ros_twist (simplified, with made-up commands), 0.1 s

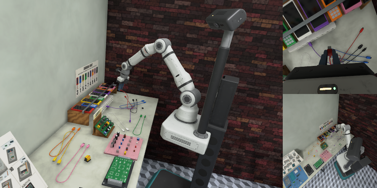R 680 -90 964, 22 -2 -98, -9 -100 0, 15. Base. Camera -156 1207 1549, 40 -84 -37, -87 -47 12

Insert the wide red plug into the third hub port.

twist: {linear: {x: -0.115, y: 0.249, z: -0.028}, angular: {x: 0.03, y: -0.01, z: 0.88}}
gripper: {position: 0.000}
cmd_vel: {linear: {x: 0.000, y: 0.000}, angular: {z: 0.00}}
